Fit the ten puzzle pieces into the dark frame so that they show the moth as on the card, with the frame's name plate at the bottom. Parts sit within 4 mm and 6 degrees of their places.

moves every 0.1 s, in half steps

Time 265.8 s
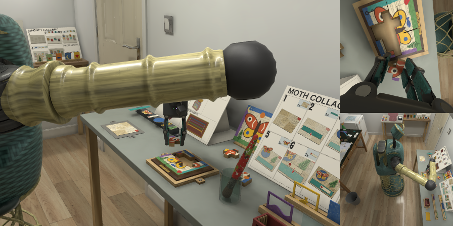C518 R507614529500600500400500498038e536530416

R527514448500434500500e492516440
R524516456498442499500e493516448
R518518468498454499500
R511518481500466500500
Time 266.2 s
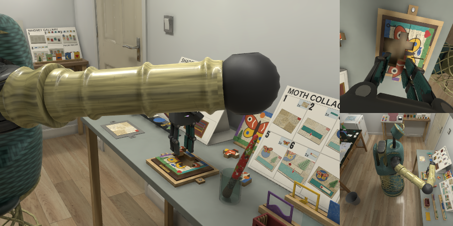C518 R512617519500600500410500456038e535533405

R503510492500482500500
hold
hold
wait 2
R500500503
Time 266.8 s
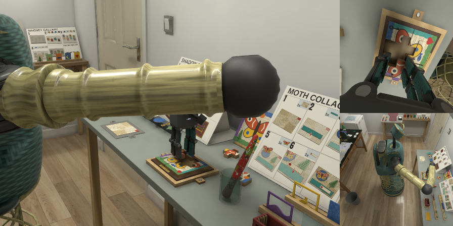C518 R513618518500600500414500449038e534534403

R502502501
R502504501
R502506501
R500506500
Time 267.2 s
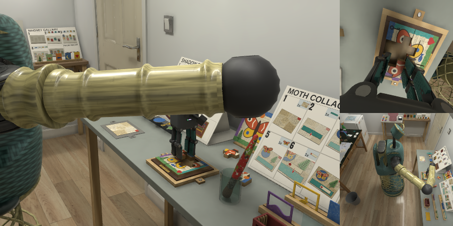C518 R513619518500600500414500449038e535534404

R499506502
R499506502
R500508500
R497506500
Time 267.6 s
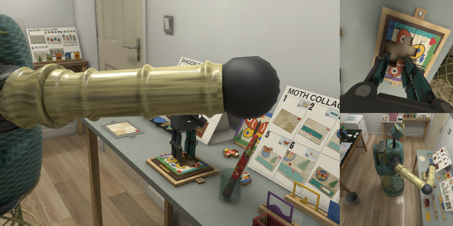C518 R513621518500600500414500449038e535534404

R493504503
R493502503
R496502502
hold
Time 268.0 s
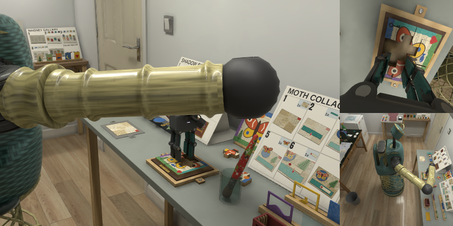C518 R512622519500600500414500449038e535535405

hold
R500502500500500500510
R500502500500500500505
hold
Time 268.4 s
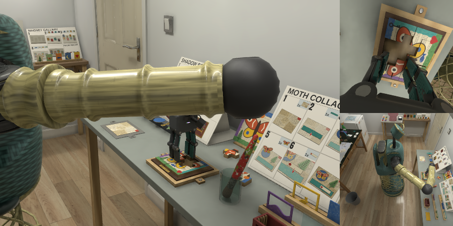C518 R512622519500600500414500449043e535535405

hold
R498498499
R498486499
R501472498500504500521
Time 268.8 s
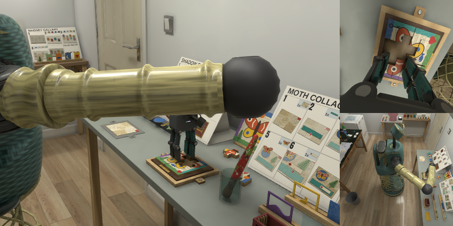C518 R512620518500600500414500449043e535534404

R516470492500516500500
R532474479500532500500
R553482464500546500500
R566488456500554500500e484508444
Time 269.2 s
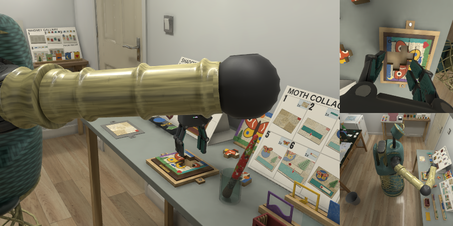C518 R521615513500600500404500474064e533532398

R572492451500560500500e482512440
R575496450498562499500e482510446
R576498449498562499500
R575500450498562499500
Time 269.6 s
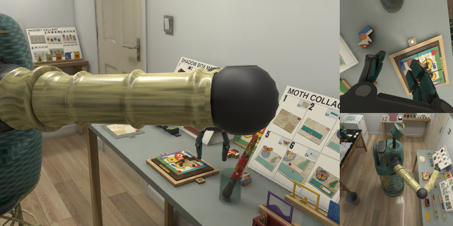C518 R537614502500600500402500519064e529534386

R575502450500562500500
R572504451500560500500
R566508456498554499500
R556510464498546499500
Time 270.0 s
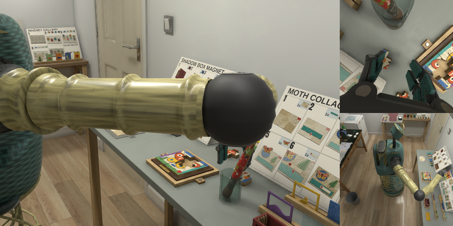C518 R552616492499600500419499558064e525536378

R540514475500536497500
R526514481500526497500
R513510489498514499500
hold
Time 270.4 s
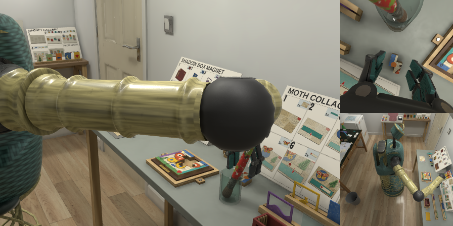C518 R557618488500600500430500571064e525537376

hold
hold
R499498502
Re500508497
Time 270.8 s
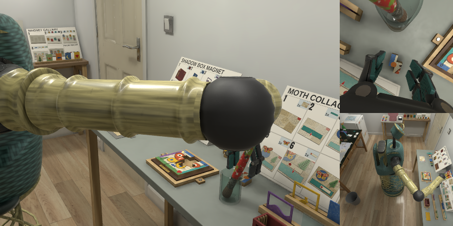C518 R557618488500600500429500571064e525537376

hold
hold
R497516500500502500488
R496532499500504500500
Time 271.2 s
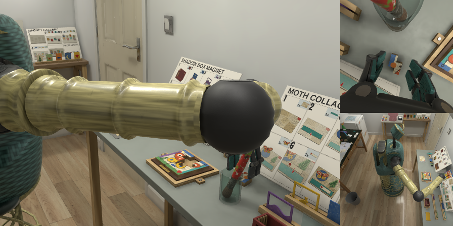C518 R557621488500600500430500572055e525538376

R496534499
R498524499
R500514500
R499508502
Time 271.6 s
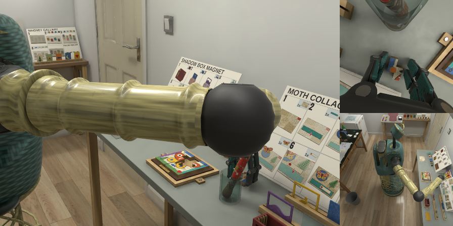C518 R557626488500600500431500572052e525540376

hold
hold
R500500500500500500481
hold
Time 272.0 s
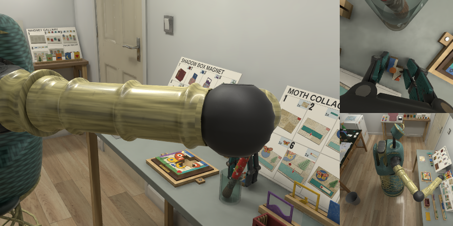C518 R557626488500600500431500572041e525540376

hold
hold
R499496502
R497488500500500500493
R497476500500500500504
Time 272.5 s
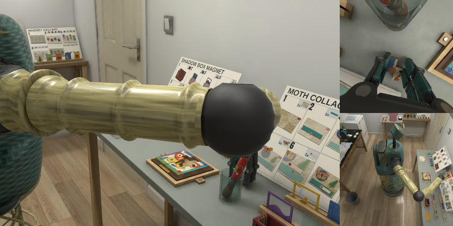C518 R557625488500600500431500572038e525539376

R500462500
R500454500
R499470502
R499488502500500500500
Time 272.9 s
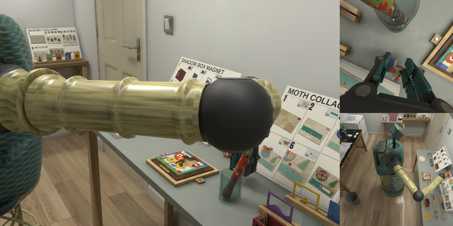C518 R557617488500600500431500572038e524537375

hold
hold
R491490506500488500500
R480480515500474500500
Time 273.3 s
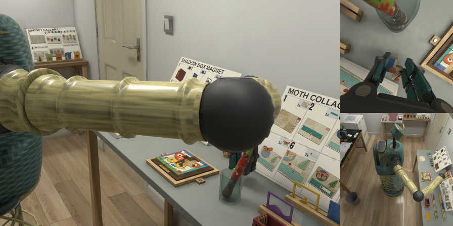C518 R556616489500600500426500568038e524537375

R467478526500460500500
R454484533500450500500
R442488542500442500500e513500527
R437492546500436500500e515500530
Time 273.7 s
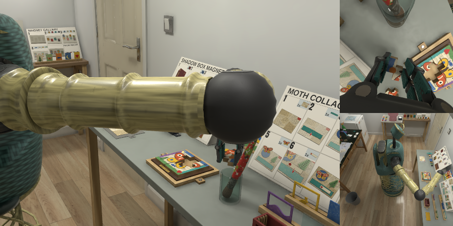C518 R545613497500600500406500534038e526535379

R436498545500434500500
R436500545500434500500
R437504546502434501500
R439508545502436501500
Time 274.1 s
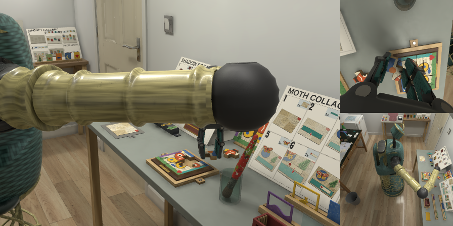C518 R532614506500600500401500485038e529534387

R444512541500442500500
R452516537500448500500
R465520524499460502500e511508530
R478520514500470503500e506512519
